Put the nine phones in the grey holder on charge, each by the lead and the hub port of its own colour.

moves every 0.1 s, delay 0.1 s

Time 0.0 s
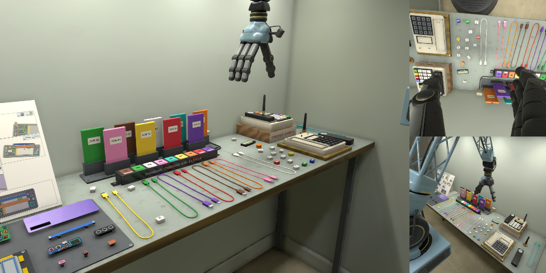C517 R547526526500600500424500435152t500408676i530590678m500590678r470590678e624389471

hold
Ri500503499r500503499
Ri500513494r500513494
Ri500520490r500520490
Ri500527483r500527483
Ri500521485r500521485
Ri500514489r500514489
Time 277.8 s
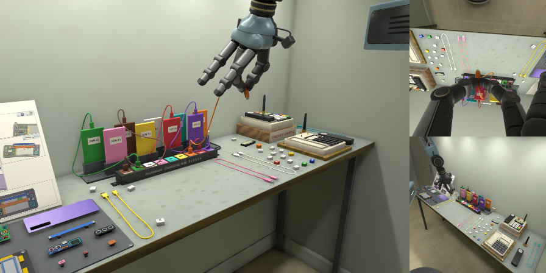C517 R527523453487595528424508435001t500488675i530626656m500512678r470629653e565356387

R470468549502494502500
R468477553502494503500e496505520
R468487555502494503500e489512528
R468499557502494503500e485518537
R469509557502495503500e485522546
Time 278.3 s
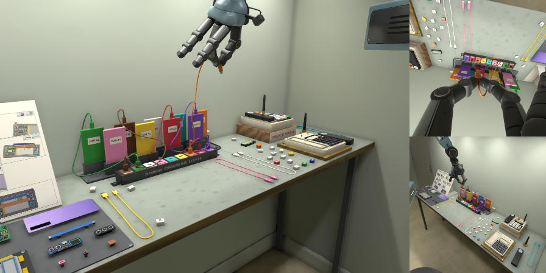C517 R513511477481594528431507428001t500488675i530626656m500512678r470629653e564357392

R472516556502495503500e487524551
R476520556502495503500e490526553
R481524556502496503500e493529556
R485528558502496503500e496532557
R490532558501497503500e498535557
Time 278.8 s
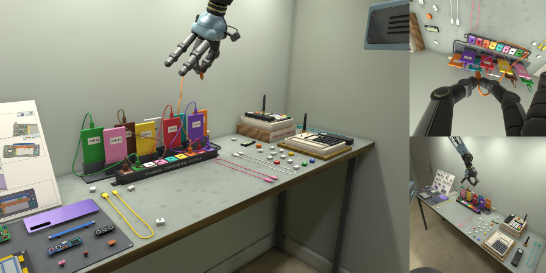C517 R498520509475592529438507422001t500488675i530626656m500512678r470629653e556371416

R494535557501497503500e499538555
R498537556e500540552
R501538553e501542548
R505538547e504540544
R508537539e506536538
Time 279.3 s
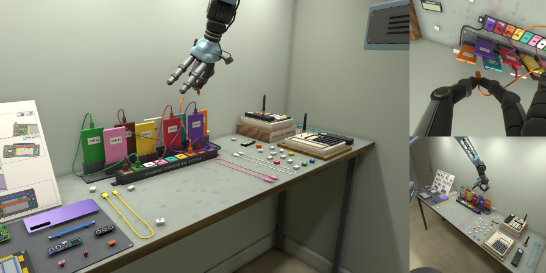C517 R495537535472592528440506420001t500488675i530626656m500512678r470629653e553392442

R509531529e507528531
R508524520e507520522
R505512509e505510512
Re503503505
hold
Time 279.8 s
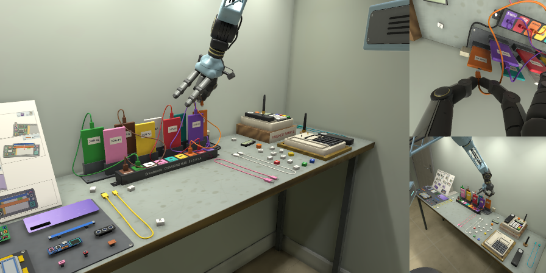C517 R499551549472592528440506420001t500488675i530626656m500512678r470629653e555406455

hold
R500501500
hold
hold
hold
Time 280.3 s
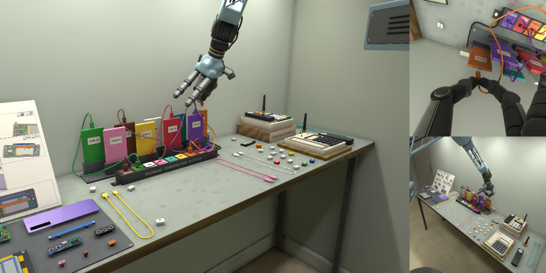C517 R499551549471591529440506420001t500488675i530626656m500512678r470629653e555406456

hold
hold
hold
hold
R501502500498501504500
R501504501496502508500
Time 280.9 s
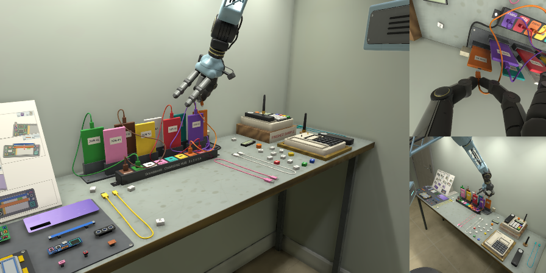C517 R499551549471591528440506420001t500488675i530626656m500512678r470629653e555406456

R503505503495503511500
R502504503495502511500
R501502501497501507500
hold
hold
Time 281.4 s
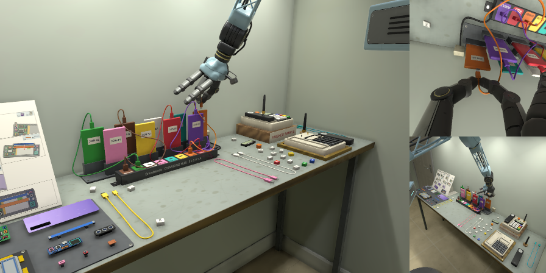C517 R499553550459588524437491423001t500488675i530626656m500512678r470629653e570405468

hold
hold
hold
hold
R501503500500501502500
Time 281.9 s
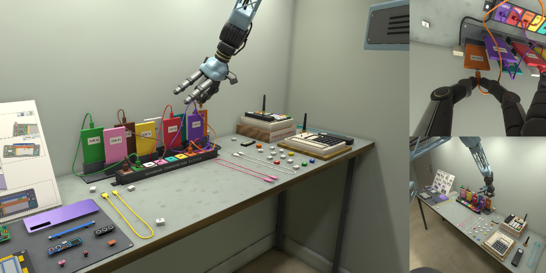C517 R499553550459588523438491422001t500488675i530626656m500512678r470629653e570405469

R501505501501502503500e518503514
R501504502e516503513
R499501502e509503508
R497501500e503503504
R500504499e501503502
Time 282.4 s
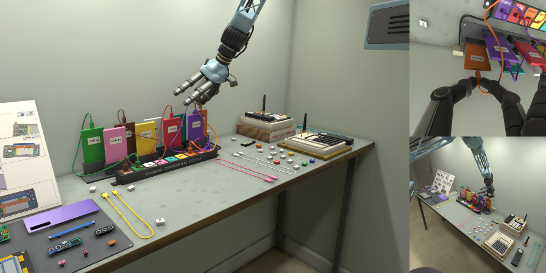C517 R499555550457587525436490423001t500488675i530626656m500512678r470629653e575406473

R501504499
R501505499
hold
Rt500501500m500494498
Rt500502501m500491497
